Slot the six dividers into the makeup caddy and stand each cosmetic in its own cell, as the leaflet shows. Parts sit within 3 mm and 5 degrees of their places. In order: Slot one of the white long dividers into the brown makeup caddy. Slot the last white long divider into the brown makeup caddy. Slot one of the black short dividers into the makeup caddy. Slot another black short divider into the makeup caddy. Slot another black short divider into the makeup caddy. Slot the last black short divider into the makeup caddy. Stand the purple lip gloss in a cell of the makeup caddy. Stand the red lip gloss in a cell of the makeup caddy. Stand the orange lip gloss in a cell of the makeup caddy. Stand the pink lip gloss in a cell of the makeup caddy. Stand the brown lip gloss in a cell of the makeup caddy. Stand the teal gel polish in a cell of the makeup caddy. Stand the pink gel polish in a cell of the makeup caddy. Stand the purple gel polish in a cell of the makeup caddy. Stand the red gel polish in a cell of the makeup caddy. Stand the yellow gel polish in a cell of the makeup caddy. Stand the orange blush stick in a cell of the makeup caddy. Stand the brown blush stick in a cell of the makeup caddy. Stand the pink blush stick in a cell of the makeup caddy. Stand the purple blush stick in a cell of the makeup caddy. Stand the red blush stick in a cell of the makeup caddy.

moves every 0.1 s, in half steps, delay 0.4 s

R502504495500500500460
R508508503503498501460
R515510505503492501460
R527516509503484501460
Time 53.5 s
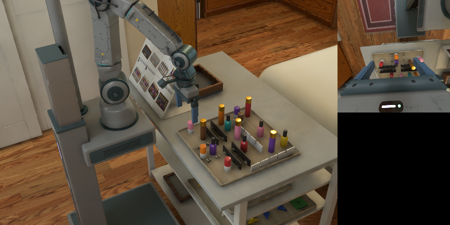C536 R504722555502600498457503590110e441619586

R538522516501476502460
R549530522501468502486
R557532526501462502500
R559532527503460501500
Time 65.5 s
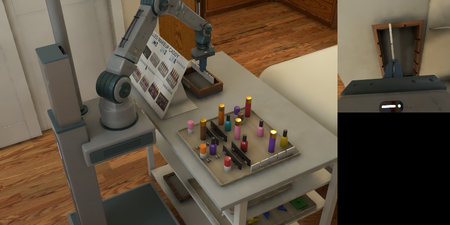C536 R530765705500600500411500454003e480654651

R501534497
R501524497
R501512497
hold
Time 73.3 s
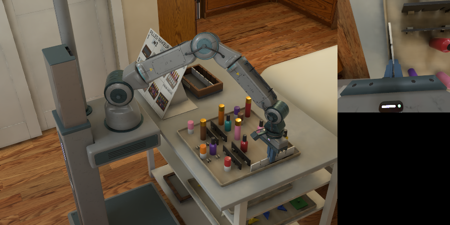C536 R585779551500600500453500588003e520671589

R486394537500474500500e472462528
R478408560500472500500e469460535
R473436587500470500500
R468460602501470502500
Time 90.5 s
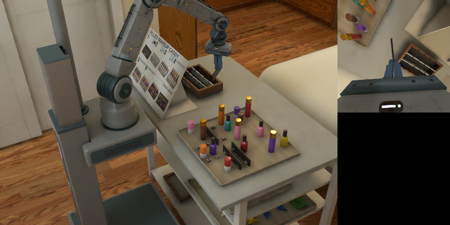C536 R543742671500600499410500544003e475639635

R443544586500534500500
R442546584502534499500e453554578
R445546581503534501500
R450542570500530500500
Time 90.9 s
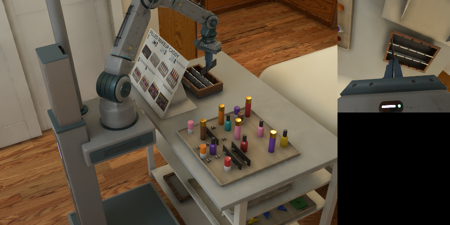C536 R534749691500600500424500565003e472645646

R460532558500524500500
R474522538502516499500
R486512520503510501500
R496508506
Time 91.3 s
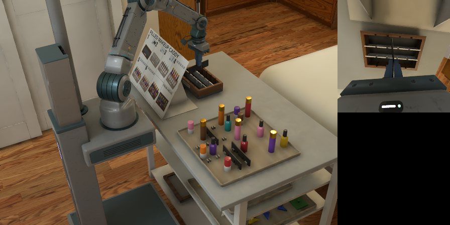C536 R523758709500600500442500581003e465653658

hold
R501502497500500500500
hold
hold
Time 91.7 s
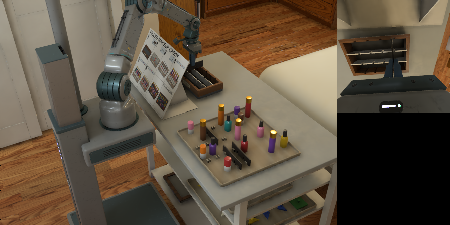C536 R517763718500600500453500588003e462658663

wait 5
R503500497
hold
hold
hold
R501510497
R504518499
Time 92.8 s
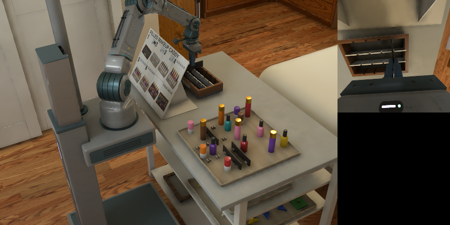C536 R517763719500600500453500588003e462658663

R504524499
R502524499
R501526497
R501530497
R503538497
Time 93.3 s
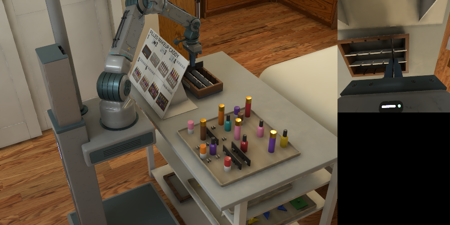C536 R517764719500600500453500588003e463659664

R502540495
R503534497
R501522497
hold
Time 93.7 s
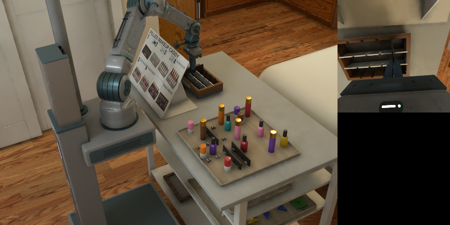C536 R517770719500600500453500588003e464661665

hold
R501512497500500500511
hold
hold
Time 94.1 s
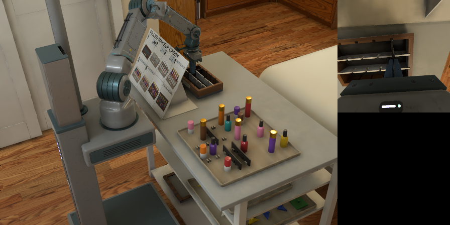C536 R517775719500600500453500588003e465664667

hold
R500496496
R501488497
R500472496
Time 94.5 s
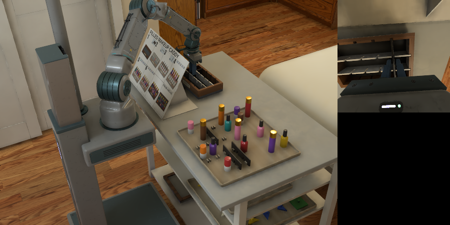C536 R517777719500600500453500588014e465665667

R503444492500502500500
R507422485500506500500e470482499
R513408467500516500500
R521410447500526500504
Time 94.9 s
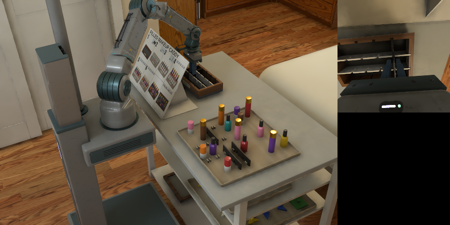C536 R517775719500600500453500588014e465664667

R534424425500530500500
R540444408498530501500
R543462398499530503500
R543474394501530502500
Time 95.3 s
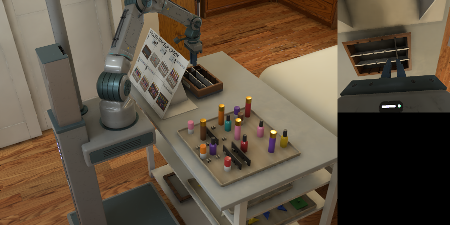C536 R519759715501600500460500592014e462657662

R546482390500532500500e498484484
R544486391498532501500e496488489
R542486392498530501500e498490488
R541488388500530500500
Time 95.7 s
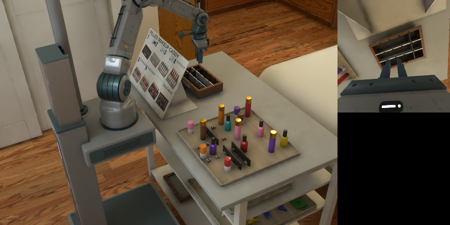C536 R526747697500600500480500598018e462646653

R540492386500530500500
R538494387500532500500
R537498388498532501500
R534500387498530501500
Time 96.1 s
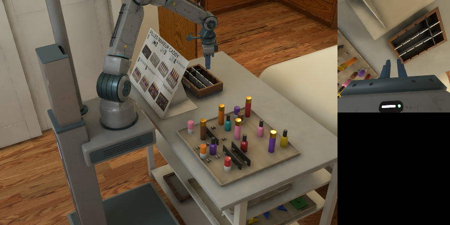C536 R534744675500600500502500600018e465641645

R534502387500530500500
R534504387500530500500e506498493
R531506385500532500500
R529510386498530501500
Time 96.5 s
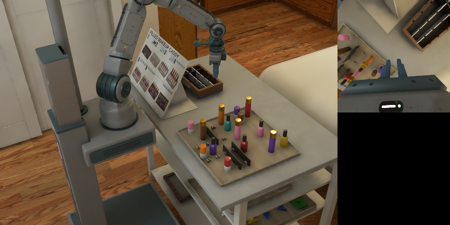C536 R541742652500600500524500597018e469638638

R527512385500530500500
R526516383500530500500
R524518384500532500500
R523520386498532501500
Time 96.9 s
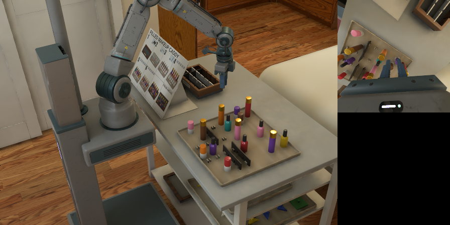C536 R547743629500600500545500589018e475638632

R521520387500530500500e519510495
R519524386500530500500
R518526384500530500500
R518528384498530501500
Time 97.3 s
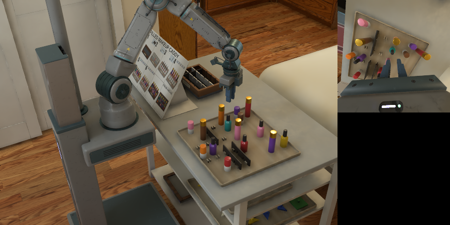C536 R552745606500600500563500578018e484640626

R517528387498530501500
R515532394500530500500
R511542417499526498500
R504550443499518498500
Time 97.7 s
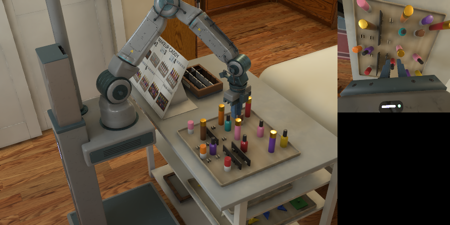C536 R555750583500600500578500563018e494645619

R497540475499510498500
R489522493
R483502506
R480492510
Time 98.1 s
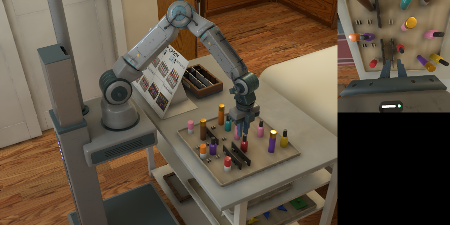C536 R559758563499600500589501546018e505651610

hold
hold
hold
hold
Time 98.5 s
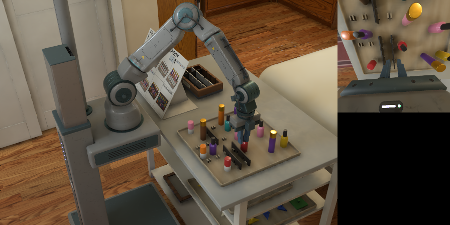C536 R558762561500600500590500544018e505651609

R502506495
R500504494
R497502497
hold
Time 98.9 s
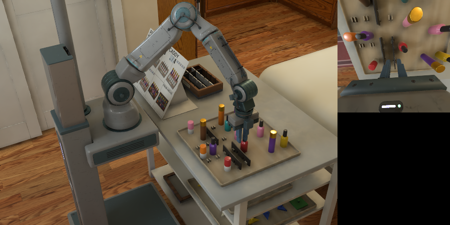C536 R558762561500600500590500544018e505652609

R496500500
hold
hold
hold
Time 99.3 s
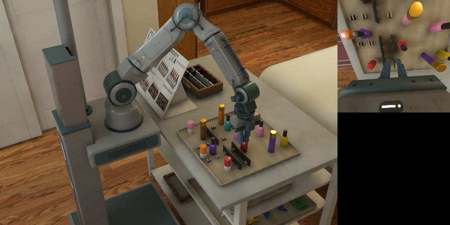C536 R559763561500600500590500544018e505651609

hold
hold
hold
hold
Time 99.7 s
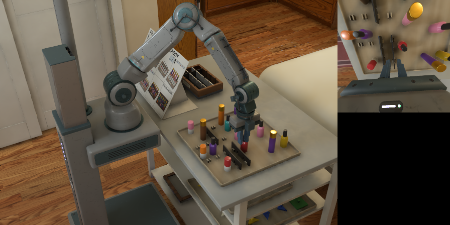C536 R559763561500600500590500544018e505651609

R497500499
R494498502
R493496503
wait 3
R497512499
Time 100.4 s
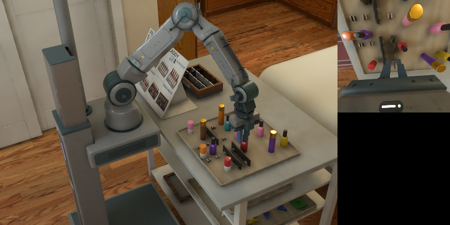C536 R558762561500600500590500544018e504651610

R496526500
R496548500e535546512
R497564499e541554512
R497568499e541554508
R497558499500500500500e537546501
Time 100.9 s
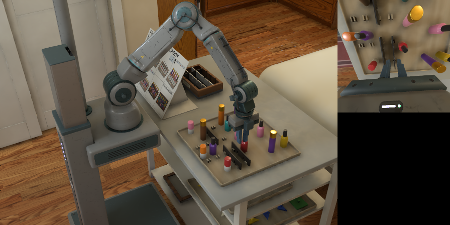C536 R558763561500600500590500544018e504650610

R495542498
R497526499
hold
hold
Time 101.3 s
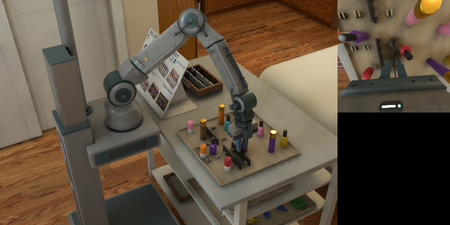C536 R558775562500600500590500544018e509657610

hold
R497502499500500500482
hold
hold
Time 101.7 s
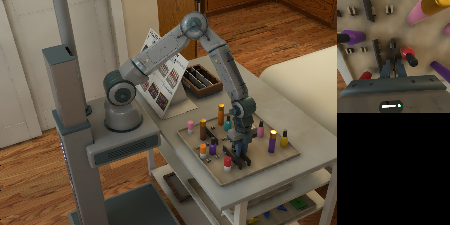C536 R557780562500600500590500544018e512660608

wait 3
R499490496
R499474496
R497444497
R496422501500498500500
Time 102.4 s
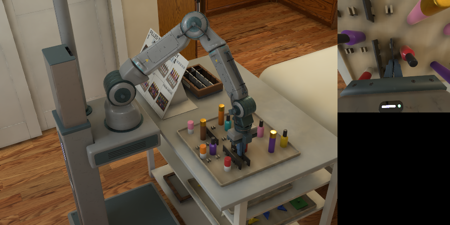C536 R557780562500600500590500544003e512659609

R499402509500490500500
R502398523500480500500
R504404544500474500500e458470535
R503416565500472500500e461478543
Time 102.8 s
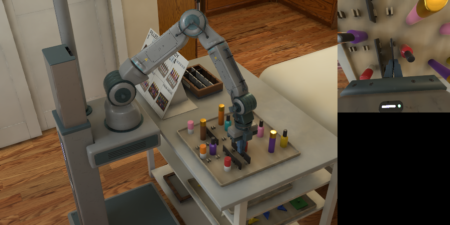C536 R557774562500600500590500544003e509656609

R506438588500470500500e466488547
R506458600500468500500
R507478609500468500500
R506486611500468500500
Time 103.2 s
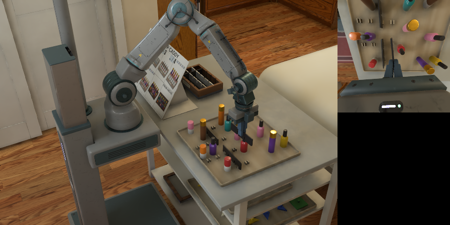C536 R558754566500600500584500554003e498646612

R502492613501470502500
R500494611503470501500
R496496613502470499500
R493498612501468497500e496522551
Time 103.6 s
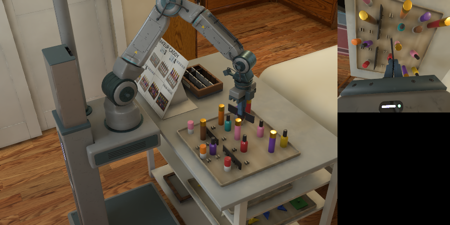C536 R560744586500600499571500571003e488640620

R489500611500468500500
R484504611500470500500
R481508608500470500500
R477512607502470499500
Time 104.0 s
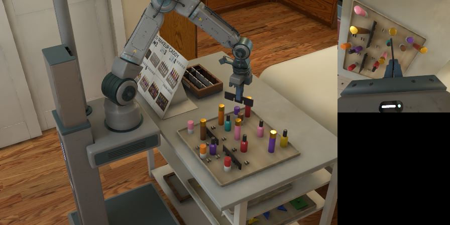C536 R560743609500600500554500584003e482639627

R474516606502470499500
R471518605502470499500
R470520601501468502500
R469524598501468502500e492534552
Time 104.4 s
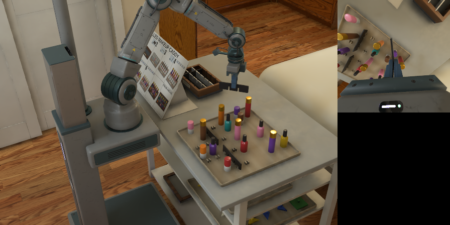C536 R558743633500600499534501594003e477640634

R465528594503470501500e486534554
R466532590503470501500
R466536586503470501500
R459536584503470501500
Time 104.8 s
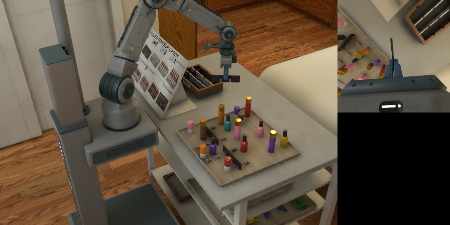C536 R551746656500600499513501599003e475643640

R445536592500470500500
R439534592500468500500
R439534592500468500500
R445536585502470499500
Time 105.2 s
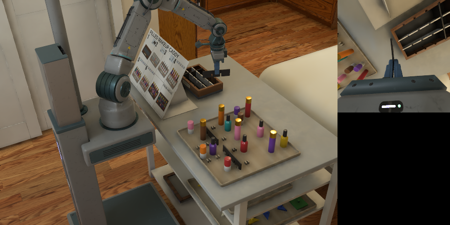C536 R543752676500600500491500600003e473647648

R453532573502474499500
R460528562502478499500e468542551
R471518543501484502500
R485512523501492502500
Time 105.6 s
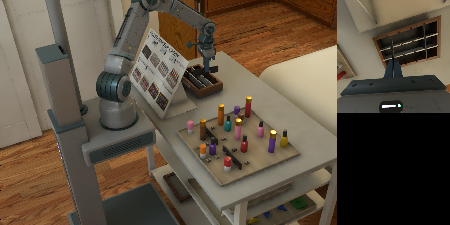C536 R532759695500600499469501595003e469652655

R497504508
hold
hold
hold
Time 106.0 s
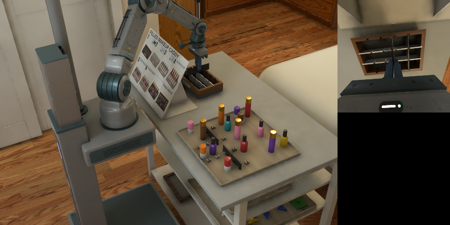C536 R523764709500600500454500589003e466656660

R500502496500498500500
hold
R501502497500500500500
hold
hold
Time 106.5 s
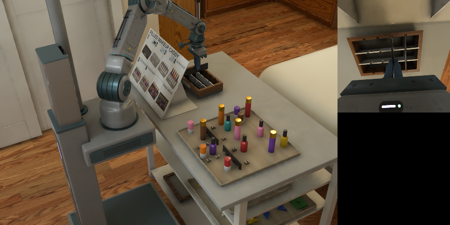C536 R523764710500600500454500589003e466657661

hold
hold
hold
R503502497
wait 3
R498508494
R497518493
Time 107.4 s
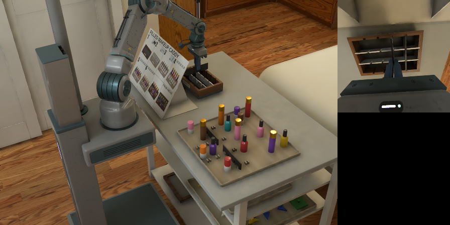C536 R523765710500600500453500588003e466657661

R498524494
R499524496
R499526496
R500530496
R503538497
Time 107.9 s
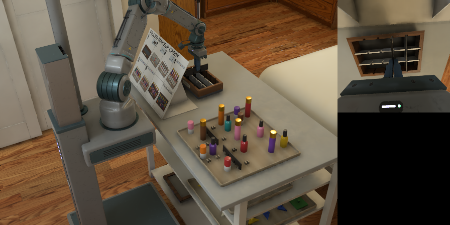C536 R523766710500600500453500588003e466657661

R503542497
R500534496
R500524496
hold
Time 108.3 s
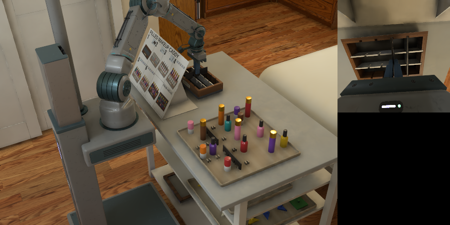C536 R522771710500600500453500588003e467659663

R503508497
hold
hold
R503508497500500500511
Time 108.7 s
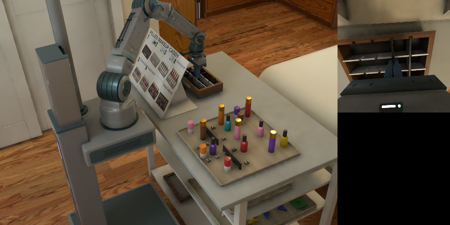C536 R522777710500600500453500588003e469663664

hold
hold
hold
R499492496
R501482497
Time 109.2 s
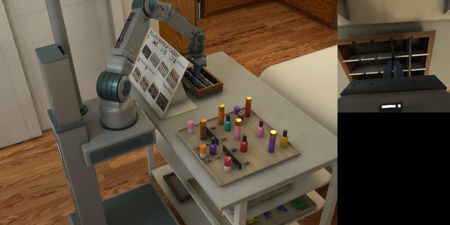C536 R522778710500600500453500588014e469663664

R500458496
R502432493
R506412481500508500500
R512402465500520500500e463464486
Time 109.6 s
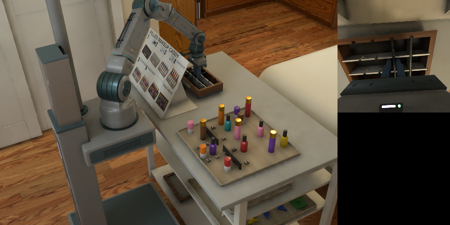C536 R522777709500600500453500588014e469663664

R520408445500528500510e465464481
R525422426500530500500e474464476
R531442407500530500500e484468474
R536458397501532502500
